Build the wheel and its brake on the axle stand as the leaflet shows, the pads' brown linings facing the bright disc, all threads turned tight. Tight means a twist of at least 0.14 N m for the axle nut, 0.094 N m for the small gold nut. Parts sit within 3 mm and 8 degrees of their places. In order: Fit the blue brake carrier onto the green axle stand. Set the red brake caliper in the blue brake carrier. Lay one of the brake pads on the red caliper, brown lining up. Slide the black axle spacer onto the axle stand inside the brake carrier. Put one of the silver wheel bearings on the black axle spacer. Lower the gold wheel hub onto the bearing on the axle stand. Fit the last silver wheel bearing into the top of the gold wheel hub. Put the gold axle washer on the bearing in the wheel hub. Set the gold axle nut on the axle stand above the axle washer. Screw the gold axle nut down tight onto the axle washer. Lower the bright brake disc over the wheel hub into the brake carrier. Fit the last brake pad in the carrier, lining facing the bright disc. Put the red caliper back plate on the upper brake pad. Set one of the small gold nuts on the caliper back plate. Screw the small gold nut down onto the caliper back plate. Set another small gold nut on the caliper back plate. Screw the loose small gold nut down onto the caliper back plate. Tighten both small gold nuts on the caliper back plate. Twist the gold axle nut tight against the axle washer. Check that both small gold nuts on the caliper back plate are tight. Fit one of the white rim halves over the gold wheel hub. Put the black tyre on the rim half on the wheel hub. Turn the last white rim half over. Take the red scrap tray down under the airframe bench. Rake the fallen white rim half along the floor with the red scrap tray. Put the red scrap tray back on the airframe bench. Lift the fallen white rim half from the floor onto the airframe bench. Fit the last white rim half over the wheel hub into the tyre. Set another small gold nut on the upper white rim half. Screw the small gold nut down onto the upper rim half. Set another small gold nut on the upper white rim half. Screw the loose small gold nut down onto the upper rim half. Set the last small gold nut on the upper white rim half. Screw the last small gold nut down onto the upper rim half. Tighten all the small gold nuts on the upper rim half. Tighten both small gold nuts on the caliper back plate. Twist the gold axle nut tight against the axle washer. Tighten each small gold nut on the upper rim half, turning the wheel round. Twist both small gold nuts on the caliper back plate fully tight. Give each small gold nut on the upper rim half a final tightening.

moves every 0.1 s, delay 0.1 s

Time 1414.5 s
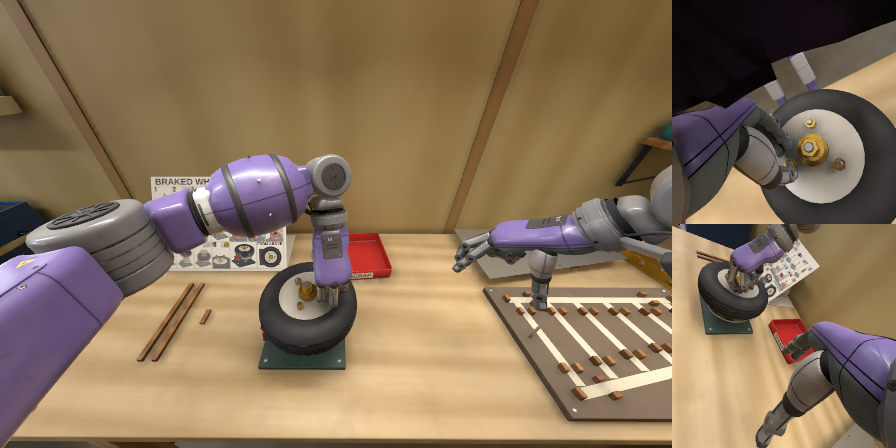C535 R568568314500600500429500571096t515488623i523606624m506606625r490540566e619558245 L496586327496597526483474595021t515471624i524434626m507435626r490460566e437538301 E500534

L501494501500485500500i500501500m500501500
L501498501500482500500i500504499
L501499500500480500500i500505499
L501499500500480500500e491498498
L501499501500481500500
